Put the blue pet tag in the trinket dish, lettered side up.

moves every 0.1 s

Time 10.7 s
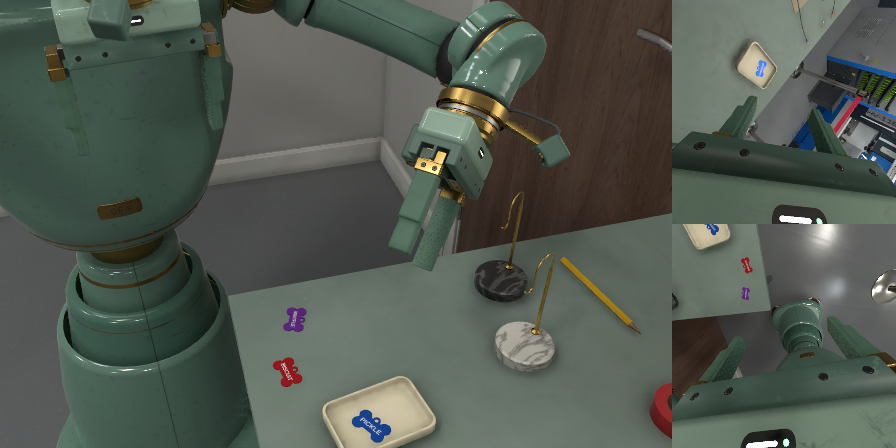C537 R456577386500600500407500462110e386530371 L516602371460567438463426444070e545596470

hold
hold
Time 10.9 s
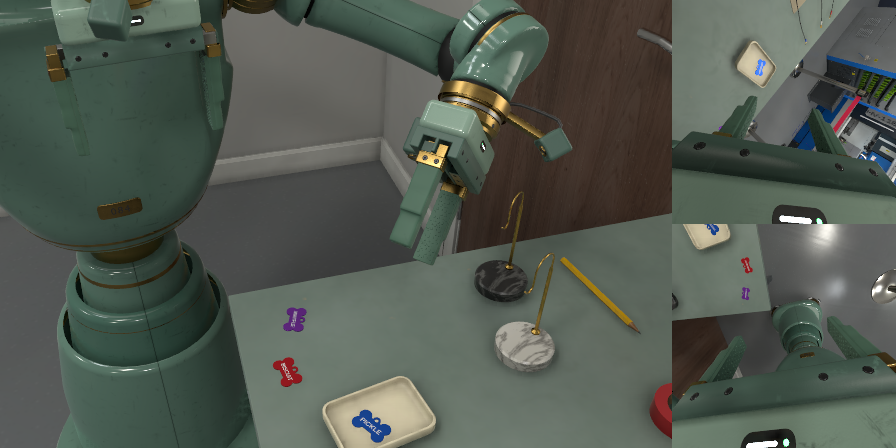C537 R456577386500600500407500462110e386530371 L516601371460567438463426444070e545595471

hold
hold
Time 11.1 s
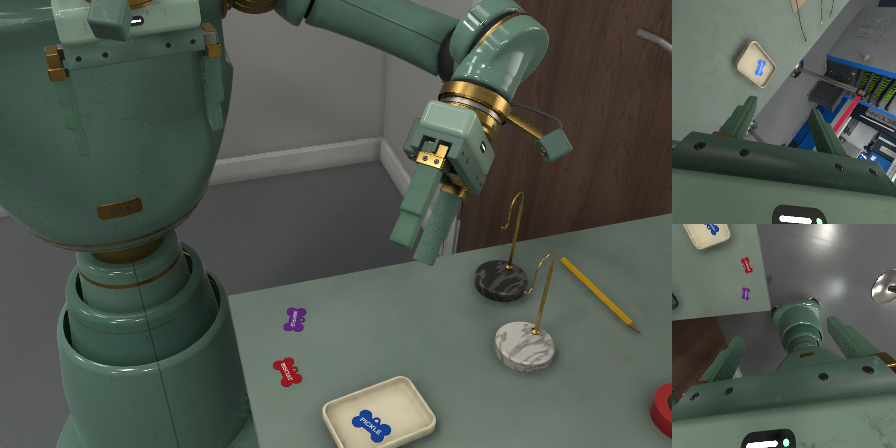C537 R456577386500600500407500462110e386530371 L516601371460567438463426444070e545595470

hold
hold
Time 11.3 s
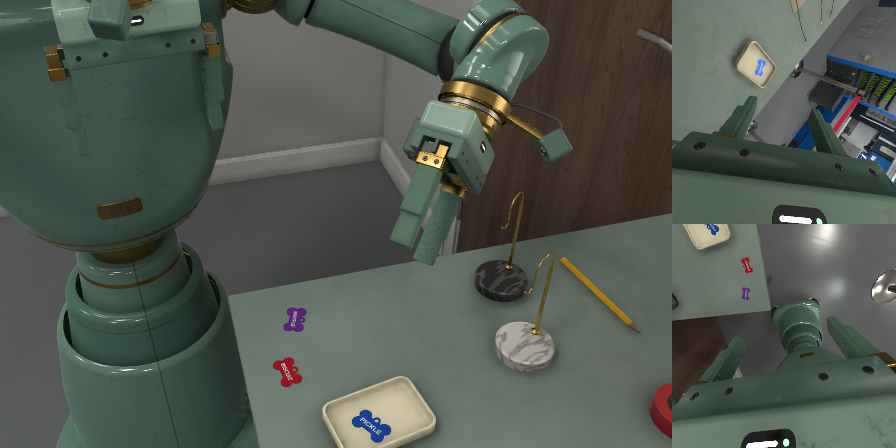C537 R456577386500600500407500462110e386530371 L516601371460567438463426444070e545595470

hold
hold
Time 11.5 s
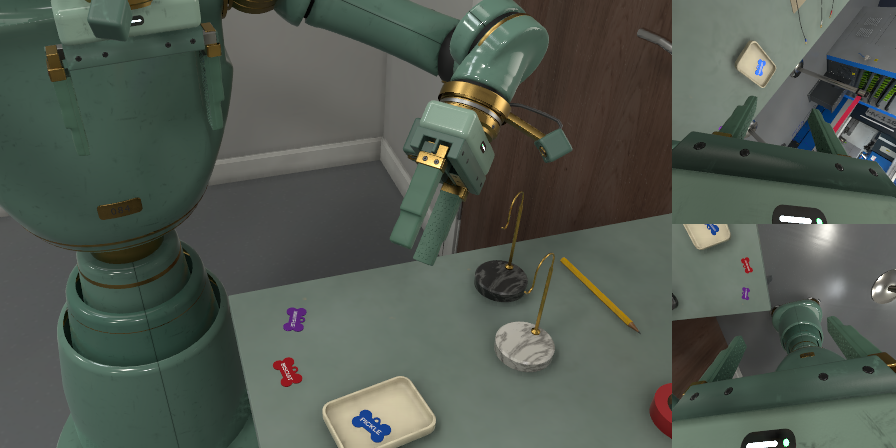C537 R456577386500600500407500462110e386530371 L516601371460567438463426444070e545595470

done
